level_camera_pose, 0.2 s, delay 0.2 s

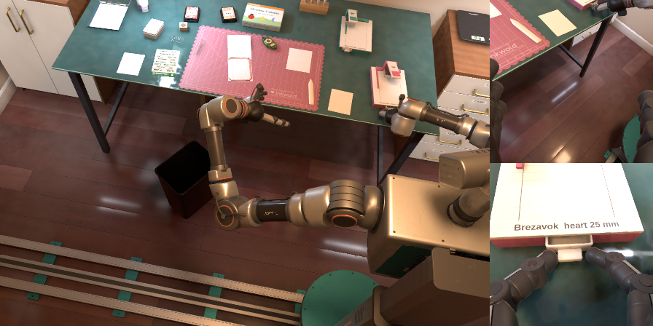R 696 1362 1111, 18 61 77, 98 -12 -13, 27, tips 0 -22 145, 23 88 140, 0 22 147, -23 87 142. L 157 1141 917, 74 53 42, 55 -11 -83, 126, tips 0 76 145, 23 -74 147, 0 -74 147, -23 -74 147. Base. Camera 2140, 4 85 52, 100 -5 0
R674840528518561577598488487027t500500500i500500500m500500500r500500500 L539785479574553542555489417126t500500500i500500500m500500500r500500500 B500500500

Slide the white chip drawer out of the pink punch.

R674840528520567572598484487012t500519492i500489505m500468485r500502498
